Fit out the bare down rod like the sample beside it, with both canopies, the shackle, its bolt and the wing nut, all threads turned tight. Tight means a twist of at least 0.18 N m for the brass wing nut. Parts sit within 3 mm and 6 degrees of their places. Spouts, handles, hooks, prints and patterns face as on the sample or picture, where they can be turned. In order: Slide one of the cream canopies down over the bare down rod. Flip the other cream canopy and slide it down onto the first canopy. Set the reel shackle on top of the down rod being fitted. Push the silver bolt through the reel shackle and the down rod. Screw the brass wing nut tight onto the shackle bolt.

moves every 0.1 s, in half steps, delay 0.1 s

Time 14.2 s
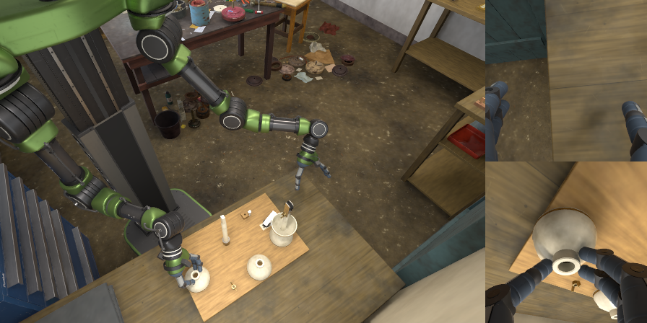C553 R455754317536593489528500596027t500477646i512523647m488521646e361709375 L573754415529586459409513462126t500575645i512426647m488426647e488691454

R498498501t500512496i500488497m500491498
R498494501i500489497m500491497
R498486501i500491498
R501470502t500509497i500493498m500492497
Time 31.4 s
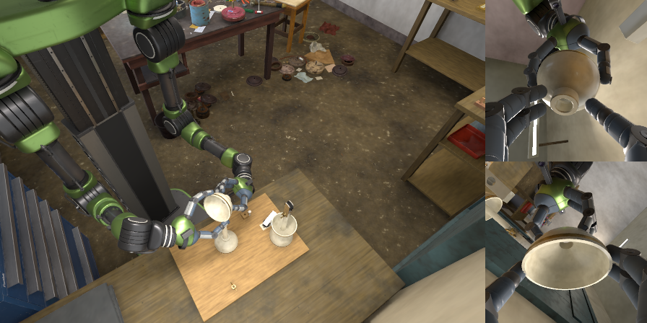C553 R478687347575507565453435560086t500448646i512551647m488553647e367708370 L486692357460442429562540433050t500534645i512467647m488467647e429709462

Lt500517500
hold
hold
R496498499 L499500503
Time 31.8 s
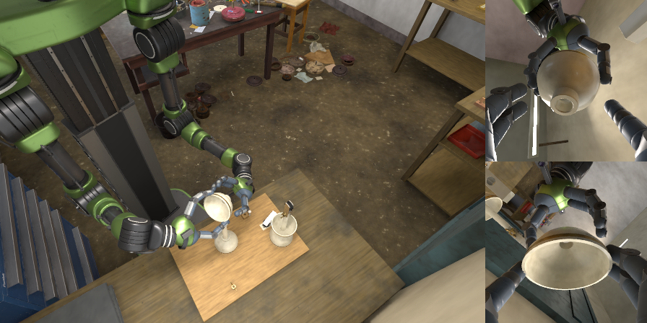C553 R478687347575507565453435560086t500448646i512551647m488553647e367708370 L486692357460442429562540433090t500554646i512447647m488447647e429709462

R495498498 L499500504
R492498496499500503500 L503504509
R490500497495500504500 L511508517504500501500
R490500497487502511500 L518520525513496500500
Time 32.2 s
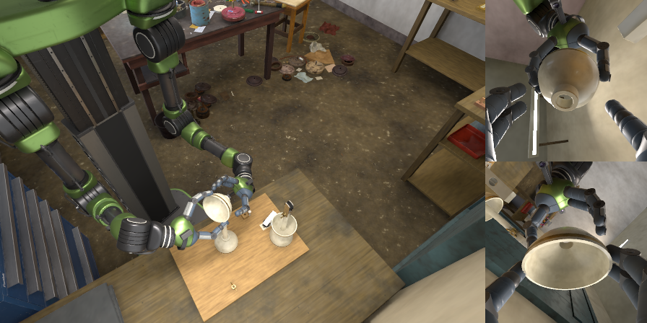C553 R477687346575508565454435561086t500448646i512551647m488553647e367708370 L486692358460442429562540433091t500555645i512446647m488446647e429709462

R494504500476504517500 L527532533525492497500
R498506507462504529500 L532546535538486495500
R503510514450506537500 L538556533555480493500
R508512516440508545500 L540564528566476493500
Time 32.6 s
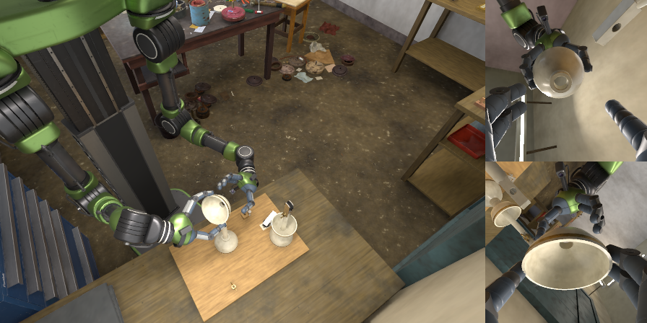C553 R477689346574528561463441572086t500448646i512551647m488553647e369708369 L491699363464456418567550444091t500555645i512446647m488446647e426708463

R511514517437510548500 L541566526572474493500
R511514519435510549500 L543568525576474492500
R511516519435510549500 L542570523578472491500
R511516519438510546500 L544570522577472489500
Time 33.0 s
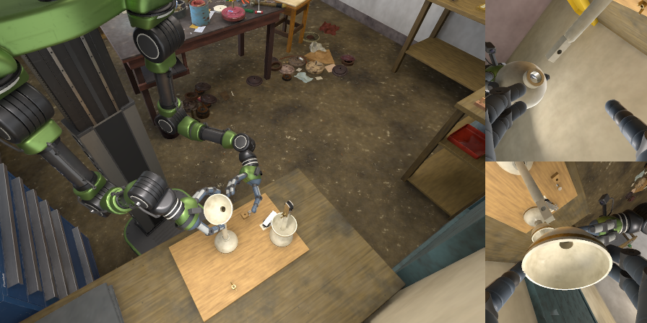C553 R479692349563568538481465592086t500448646i512551647m488553647e379707367 L499712367476498403575564480091t500555645i512446647m488446647e422708464

R511514517443510542500 L542570521577472489500
R508510516453508536500 L544568520577472489500
R504508511466506525500 L541570519578472491500
R500504506480502516500 L543570519578472491500
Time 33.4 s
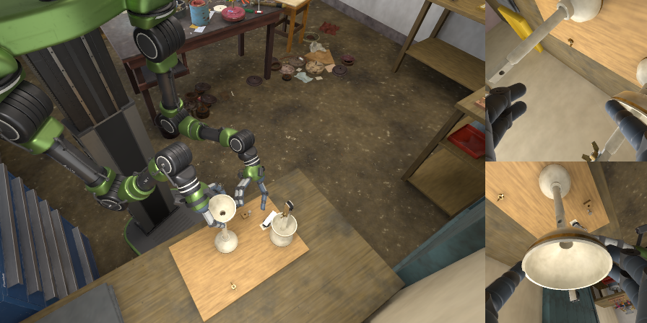C553 R480696351543590507492496600086t500448646i512551647m488553647e391703372 L508728372496548413577557528091t500555645i512446647m488446647e426708463

R499502503490502508500 L542570517578472491500
L542570517577474489500
L541570515577474489500
L540568515573474491500
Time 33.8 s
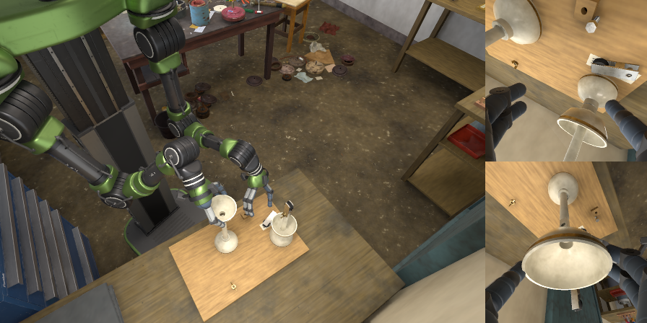C553 R481696352540591502493500600086t500448646i512551647m488553647e393703373 L515740375509579440573536558091t500555645i512446647m488446647e434709457

L536560512568476493500
L527548511555480493500
L520534508538486495500
L510520505524492496500
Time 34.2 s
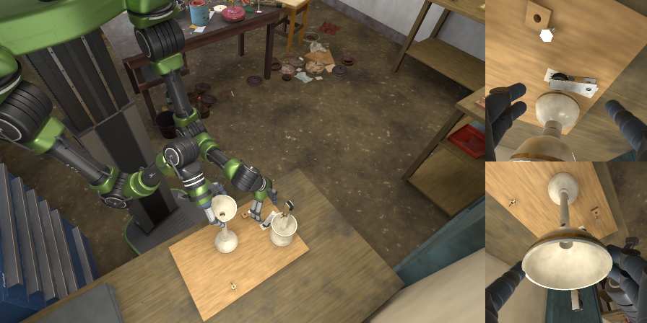C553 R481696352540591503493500600086t500448646i512551647m488553647e393703373 L522751378519595476565507576091t500555645i512446647m488446647e444707445

hold
hold
hold
hold
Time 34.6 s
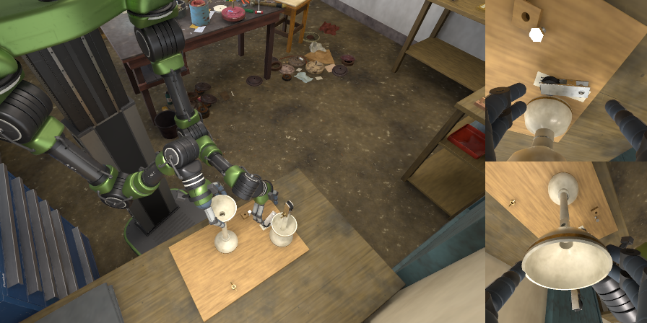C553 R480696352540591503493500600086t500448646i512551647m488553647e393703373 L523753378521596483563500578091t500555645i512446647m488446647e446706441

hold
R497500499499500498500
R497504499
R498508501
R498510501499500498500
R498512501
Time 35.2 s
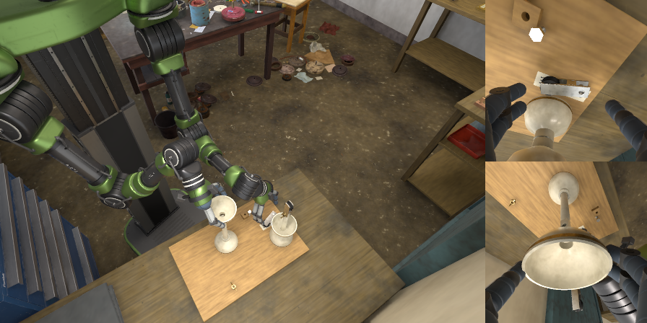C553 R480697351541591502493501600086t500448646i512551647m488553647e392703373 L523753378520596483563500578091t500555645i512446647m488446647e446706441

R498512501
R498510501
R498508501
hold
